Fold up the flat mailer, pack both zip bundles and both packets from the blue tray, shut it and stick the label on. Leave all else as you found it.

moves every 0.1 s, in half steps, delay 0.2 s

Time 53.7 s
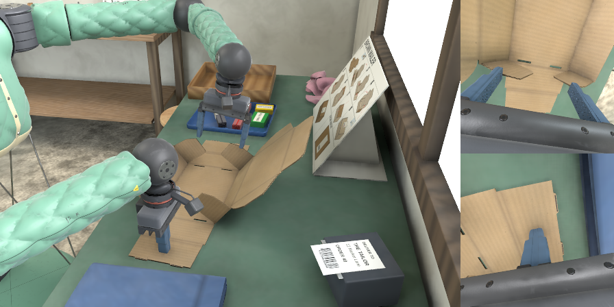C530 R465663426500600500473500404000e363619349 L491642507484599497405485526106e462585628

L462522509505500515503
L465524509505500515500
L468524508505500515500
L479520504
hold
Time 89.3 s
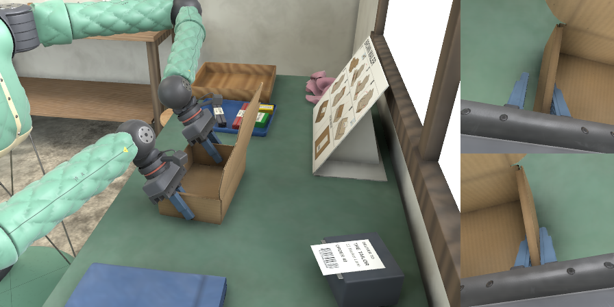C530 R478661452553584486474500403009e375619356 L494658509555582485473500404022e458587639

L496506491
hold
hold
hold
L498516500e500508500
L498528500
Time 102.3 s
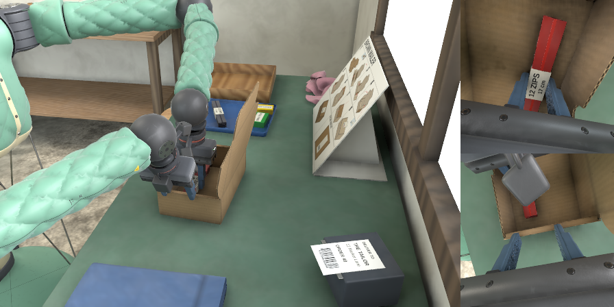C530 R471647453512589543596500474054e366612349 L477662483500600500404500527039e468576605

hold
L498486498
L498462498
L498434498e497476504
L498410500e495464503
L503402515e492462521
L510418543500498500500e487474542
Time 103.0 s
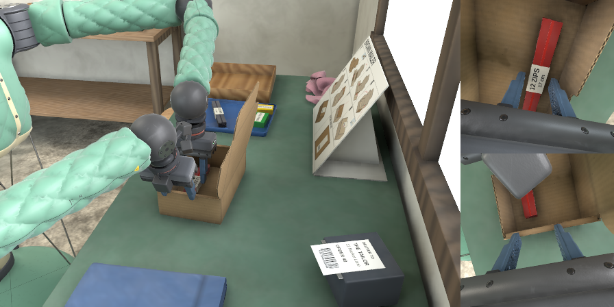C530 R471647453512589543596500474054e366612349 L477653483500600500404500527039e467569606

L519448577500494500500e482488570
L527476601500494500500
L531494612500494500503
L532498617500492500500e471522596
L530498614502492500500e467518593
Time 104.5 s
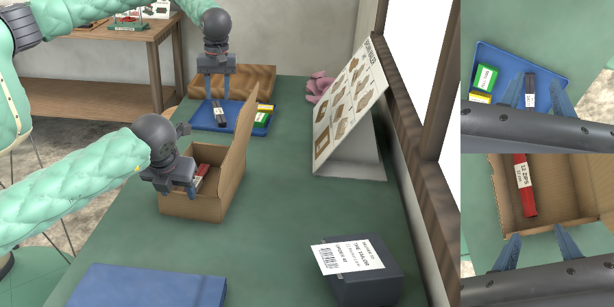C530 R471647453512589543596500474054e366612349 L490633563500600499400500500042e430568678

L495560585500484500500
L495566564500488500500e470532529
L494558548502492500500e482524517
L495534525e495510505
L496516509500498500500e505508497
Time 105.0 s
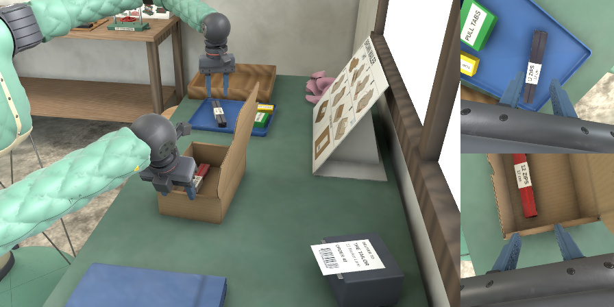C530 R471647453512589543596500474054e365612349 L489646586500600500401500486042e417576690

hold
hold
hold
hold
L500514498
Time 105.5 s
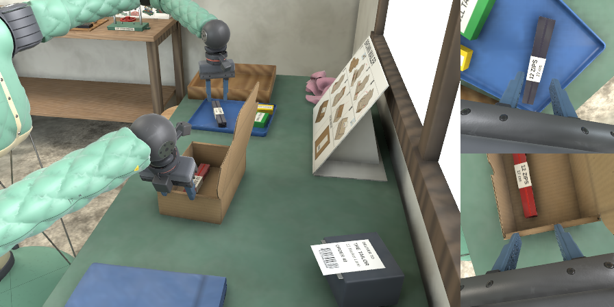C530 R471647453512589543596500474054e366612349 L489649589500600500401500484042e416577691

L503532496500498500500
L503546496
L500546498
L498542500
L498534500
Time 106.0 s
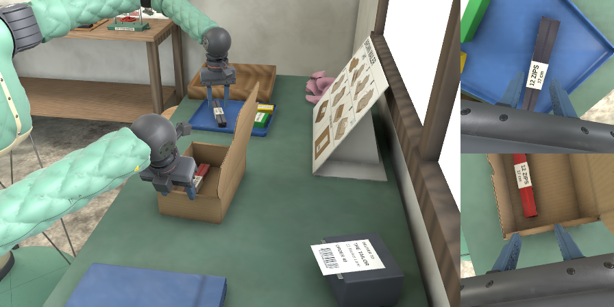C530 R471647453512589543596500474054e366612349 L490658589500600500401499484042e417579690

L498518498
L498508498
hold
L498498498500500498497
hold
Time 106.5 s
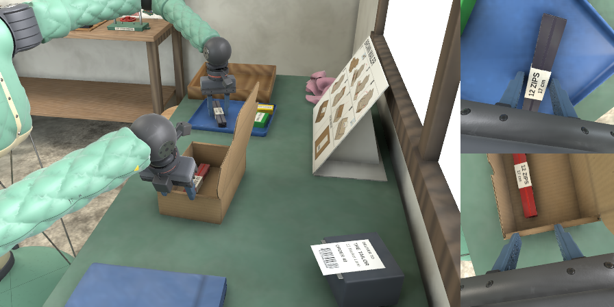C530 R471647453512589543596500474054e365612349 L490662589500600500401500484042e418581690

hold
L498498500500500500497
hold
L498498500500500500497
hold
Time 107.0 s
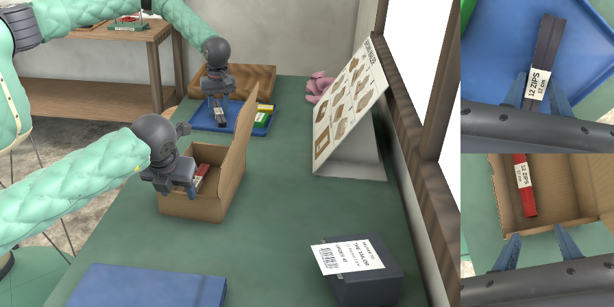C530 R471647453512589543596500474054e365612349 L490662589500600500401500484036e418581690

L498498498500500500497
hold
L498500498502500500497
hold
L498500500500500500497
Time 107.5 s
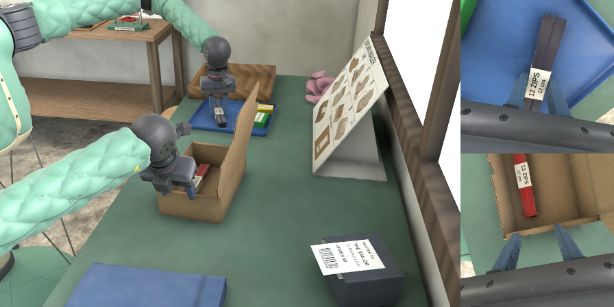C530 R471647453512589543596500474054e365612349 L490662589500600500401500484027e418581690

hold
hold
L498500498500500500497
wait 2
L496474497
L497446495e507484493
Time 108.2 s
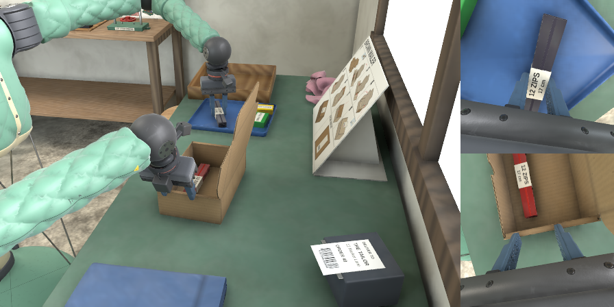C530 R471647453512589543596500474054e366612349 L490662589500600500401500484027e418581690

L498418487500502500500e510478492
L499408475500504500500e520474482
L501402445500510500500e540470465
L500406416500514500500e560466445
L502428386502518500500e580464424
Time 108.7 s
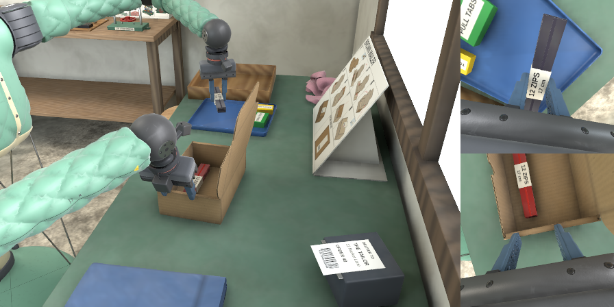C530 R471647453512589543596500474054e365612349 L490643584500600500401500487027e420574688

L502458370502522500500e592474406
L503484362500524500500e594482396
L503502362498524500500e588494395
L502518368500522500500e582500396
L499528373500520500500e576508395
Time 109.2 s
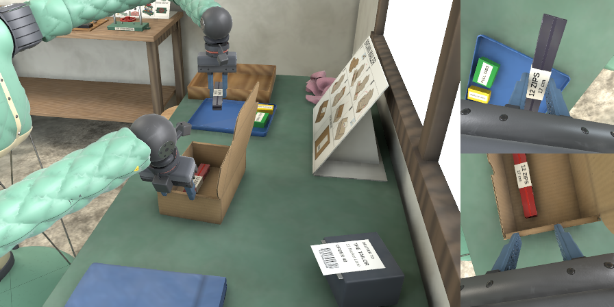C530 R471647453512589544596500474054e366612349 L491633552500600500400500505027e439566667

L487524381500516500500e565510401
L478514385498512500500e556508405
L470504384498510500500
L468500385500510500500
L466500387500508500500e545508399
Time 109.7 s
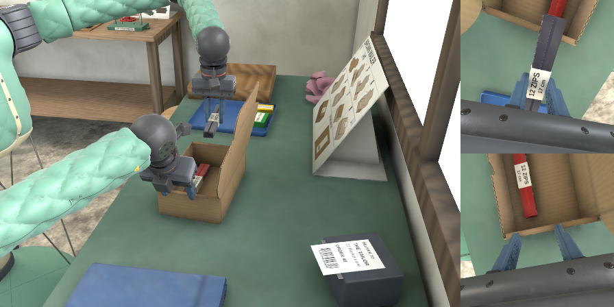C530 R471647453512589543596500474054e366612349 L488638521500600500402500519027e455565641

L466502387500508500500e541508398
L468500394498508498500e534508403
L471500402498506500500e528514412
L476500416500504500500e522512419
L479506431500502500500
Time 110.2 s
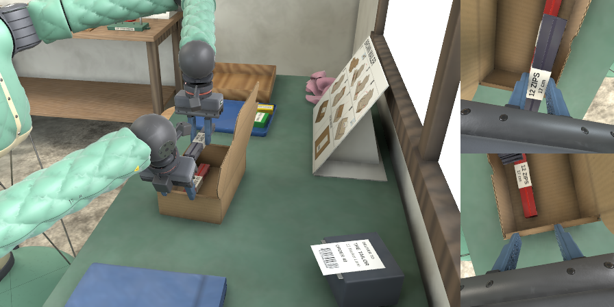C530 R471647453512589544596500474054e366612349 L480638494500600500403500526027e464564617

L487526454
L492550478
L495568493
L496572497e508548489
L498560498e507540487
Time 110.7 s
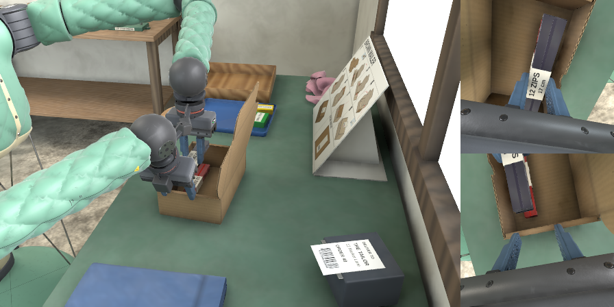C530 R471647453512589543596500474054e366612349 L477647483500600500404500527027e467569606

L498544498e505536493
L498524500e504526493
Le502520498
hold
hold
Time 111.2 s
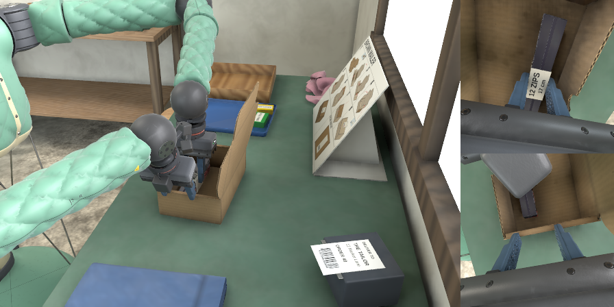C530 R471647453512589543596500474054e366612349 L477657483500600500404500527027e467573605

hold
hold
L498500498500500500512
hold
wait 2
L498486500
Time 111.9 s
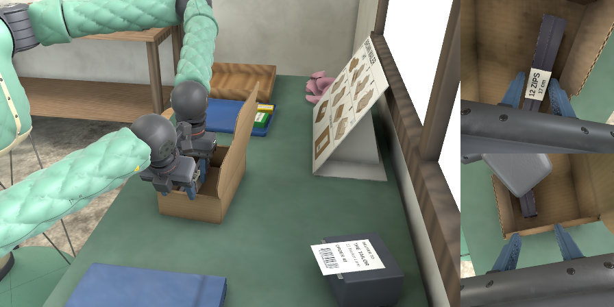C530 R471647453512589543596500474054e366612349 L477657483500600500404500527039e467573605

L498460500
L500430502e496478507
L503406507500498500500e493466513
L514414531500492500513e489472535
L533448570498484498500e482488568
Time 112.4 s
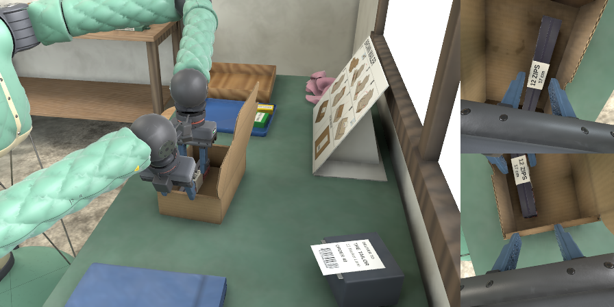C530 R471647453512589543596500474054e366612349 L477645484500600500404500526039e466567607

L549480602496476497525e477508595
L556494615496474499500e473522603
L558496616496474499512e471522596
L555500611498474498500e468518589
L554498609498472498511e467520583
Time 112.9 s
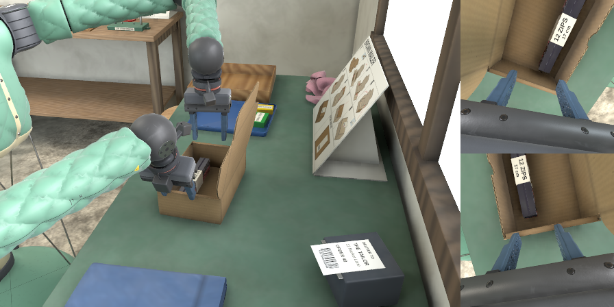C530 R471647453512589543596500474054e366612349 L490638508501600497400502508076e459565631

L552494608498470498500e466522579
L553484611495460497500e462518578
L553472613493442495500e455512581
L553470611491426494500e454508575
L553480611491418494500e456514569
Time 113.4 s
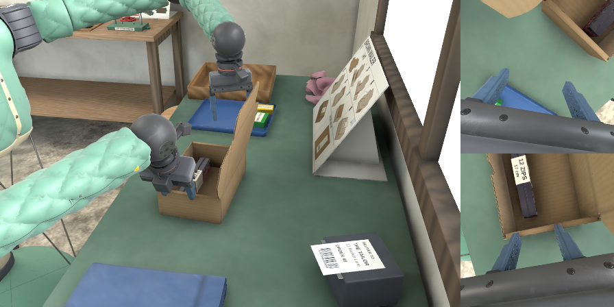C530 R471647453512589543596500474054e366612349 L504635537506600494404504474087e448566655

L554496609491416494500e459522561
L550514608491418494500e463528554
L544536597491426494500e471534541
L538558583493436495500e482538527
L530566563495450495500e493536513
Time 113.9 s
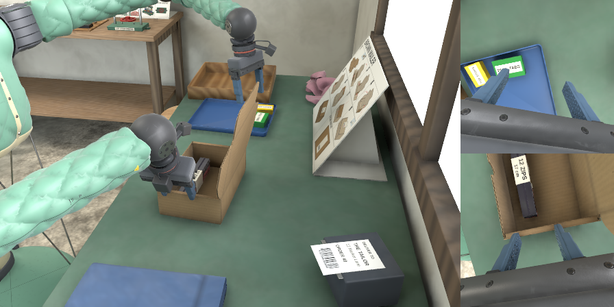C530 R471647453512589543596500474054e366612349 L518636565516598492445502417087e436570672

L522556543495464497500e499530506
L511536527496478497500
L504516511
hold
hold
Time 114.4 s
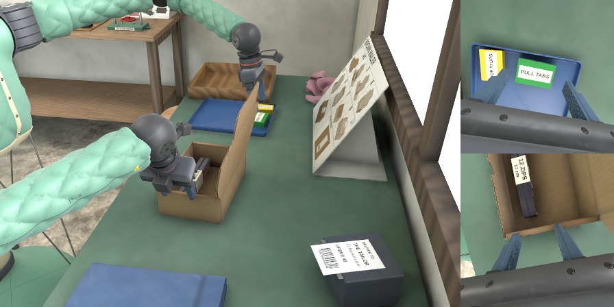C530 R471647453512589543596500474054e365612349 L523648576520598494471500404087e432575676

hold
L498514498
L498532500
L498546500
L498544500
L498542498
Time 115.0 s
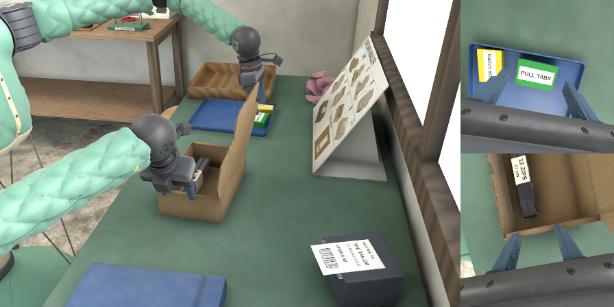C530 R471647453512589543596500474054e365612349 L523654576520598494471500404087e433577676

L498534498e518514481
L498518498
L498506500
hold
L498498500500500500497
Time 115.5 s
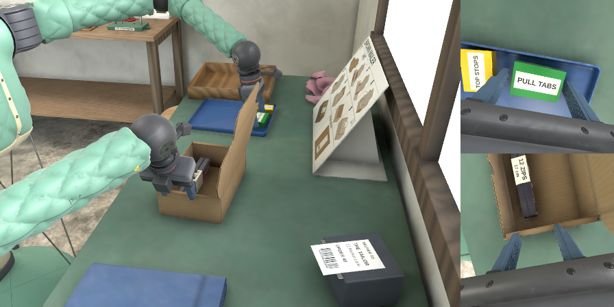C530 R471647453512589543596500474054e365612349 L524661576520598494471500404087e434579675

hold
hold
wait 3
L498498498500500500497
hold
L496498497500500500497
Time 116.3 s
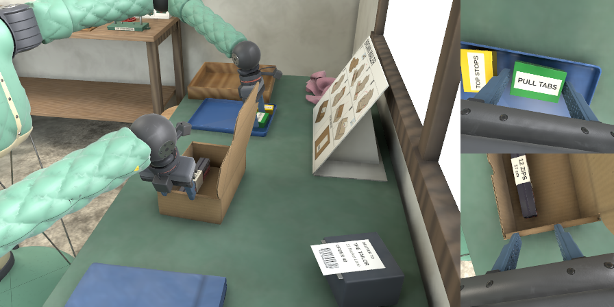C530 R471647453512589543596500474054e365612349 L524661576520598494471500404081e434579675

hold
L498500500500500500497
hold
L498498500500500500497
hold
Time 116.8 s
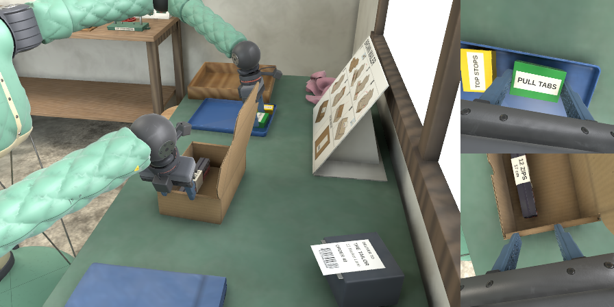C530 R471647453512589543596500474054e365612349 L524661576520598494471500404075e434579675

L498498498502500500497
hold
L498498498500500500497
hold
hold
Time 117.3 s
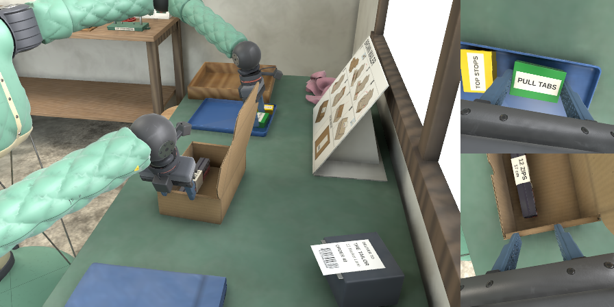C530 R471647453512589543596500474054e365612349 L524661576520598494471500404074e434579675

hold
L496474499
L496448497
L494422491
L488412479e514476482
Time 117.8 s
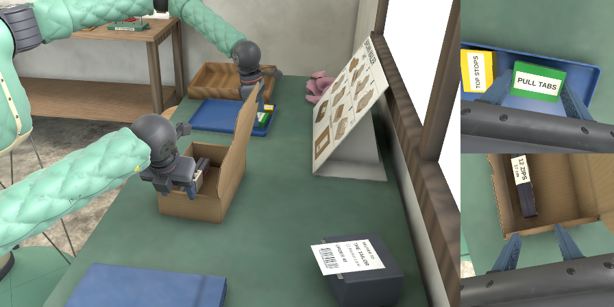C530 R471647453512589543596500474054e365612349 L524658576520598494471500404074e433577676

L478404457e519470475
L467408432500498500500e530466461
L453430407
L448456394
L442484384e555494429
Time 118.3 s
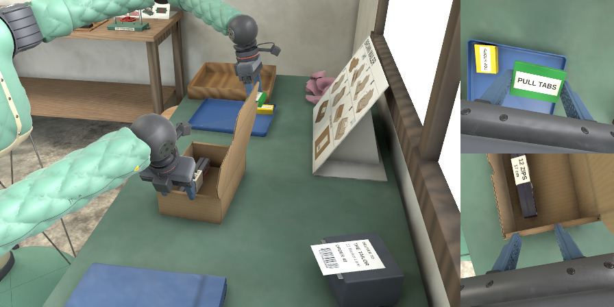C530 R471647453512589543596500474054e365612349 L519636566520598494472500404074e436568671

L442500380e556494426
L446518385500498500500e557500420
L453528391e555508419
L464524393e554508415
L475514389
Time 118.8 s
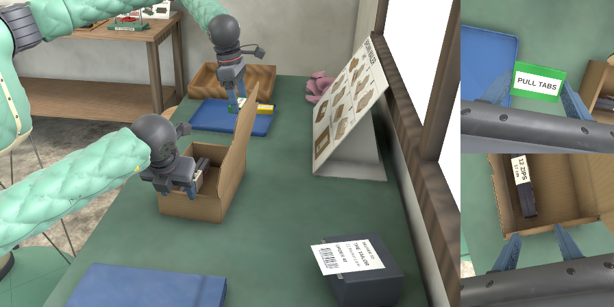C530 R471647453512589543596500474054e366612349 L505635537520598495473500404074e448565654

L484502389
L484500389e549510398
L484500387e543504396
L486500387e540506394
L482504394e535514399
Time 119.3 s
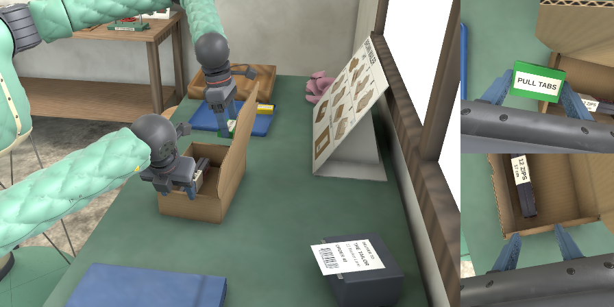C530 R471647453512589543596500474054e366612349 L499638509520598495473500404074e460564630

L480512406e529516408
L486542438
L495572473
L501588494
L502584498e511560486
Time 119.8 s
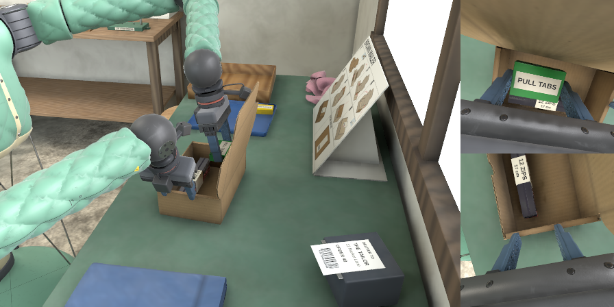C530 R471647453512589544596500474054e366612349 L496644487520598495473500404074e465567612

L502564498e507542485
Re522508515 L500544498
L498524500
hold
L496500499
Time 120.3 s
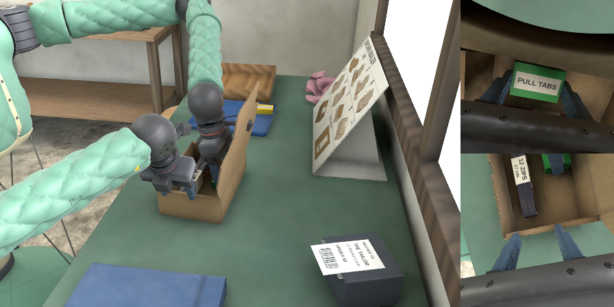C530 R471647453512589543597500474054e366611349 L497661487520598494473500404074e467574610

hold
L498498498500498500512
hold
hold
hold
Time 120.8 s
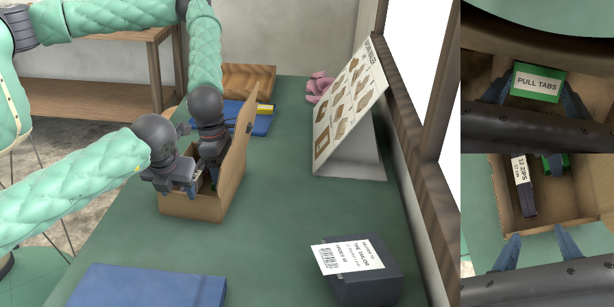C530 R471647453512589543596500474054e366611349 L497661487520598494473500404084e467574610

L498494500
L496474499
L496446499
L494416499
L495400507502500500497
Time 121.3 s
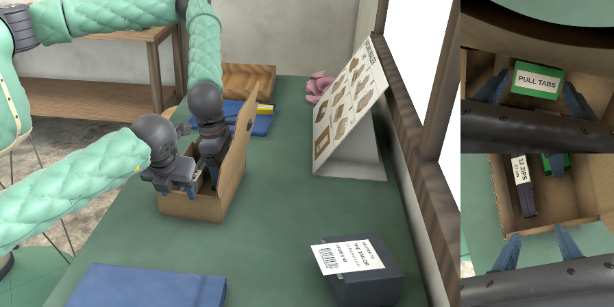C530 R471647453512589543596500474054e366611349 L496656487520598494473500404086e466572611

L499412536e487470536
L504440572500500500497e480486567
L511468606500498500500e473504595
L514488621500498500497e467514604
L514500623500498500500e464520599
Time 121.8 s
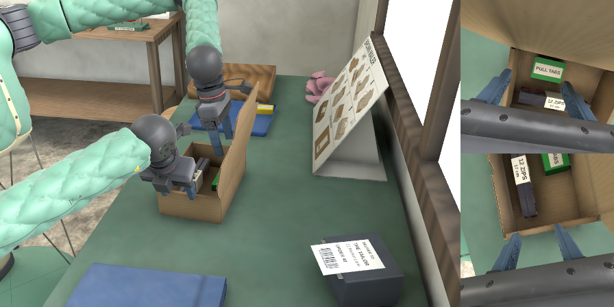C530 R471647453512589543596500474054e366611349 L497638500520598494474500403081e461564625

L514498621500496500497e460522596
L520492624e454518597
L525488621502496500497e454518587
L533478621502496500500e453516580
L543472623502496500497e452514576
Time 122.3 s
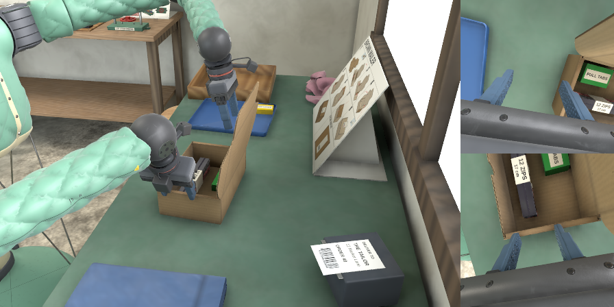C530 R471647453512589543596500474054e366612349 L504636535520598495477500403072e449565653

L547478622500496500500e454518568
L549488622500494500497e458520559
L551494624500494500500e458524555
L551498622502494500497e465522544
L548510618e471522535
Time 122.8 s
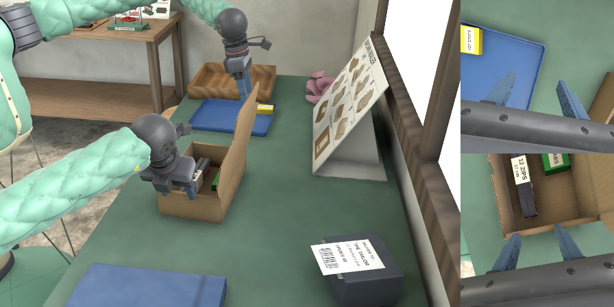C530 R471647453512589543596500474054e366611349 L516633564520598495481499402066e435568673

L545524611502496498497
L538548597500496498500
L530564575500496500497
L522562555
L515546536500498498497
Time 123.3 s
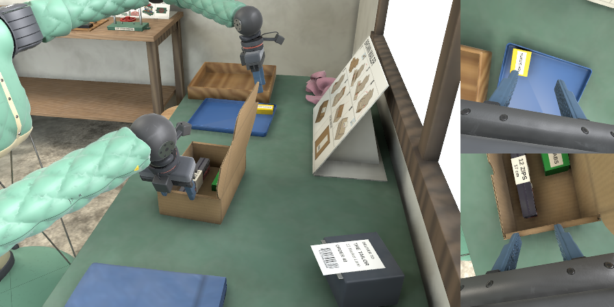C530 R471647453512589543596500474054e365612349 L527642591520598496484500401057e426574683

L505526517e512510490
L499508504500500500497
hold
L498498498502500500497
hold
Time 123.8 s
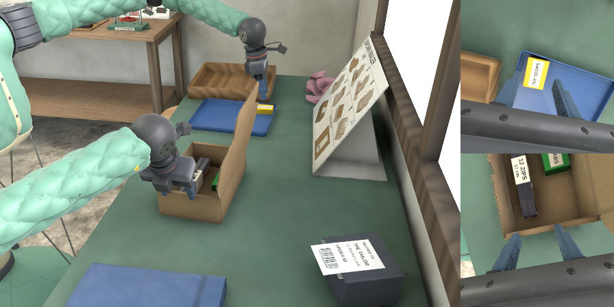C530 R471647453512589543596500474054e365611349 L529648596520598496485500401051e425576684

hold
L498512500
L498528500
L498536500
L498534498
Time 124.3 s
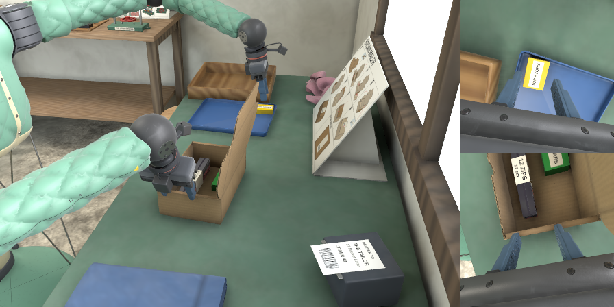C530 R471647453512589543596500474054e365611349 L529651596520598497485500401048e425576684

L498530498
L498528498
L496528499
L496524499
hold
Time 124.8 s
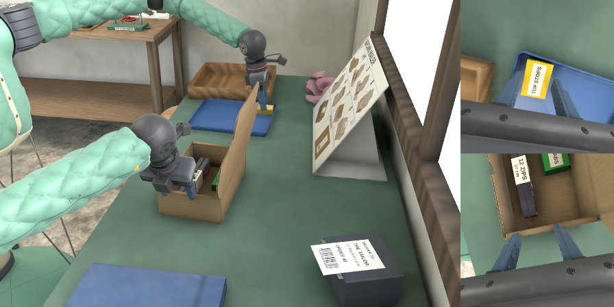C530 R471647453512589543596500474054e365611349 L529659596520598497485500401048e426579683

L498502498
hold
L498500500500498500497
L498500500
hold
L498498498500500500497
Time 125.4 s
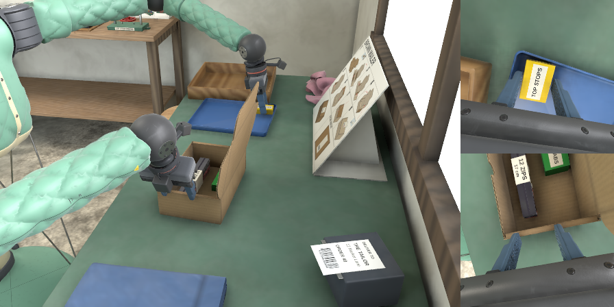C530 R471647453512589543596500474054e365611349 L529661596520598497486500401048e426580683

hold
L498498500500500500497
hold
L496498499500500500497
L496498497
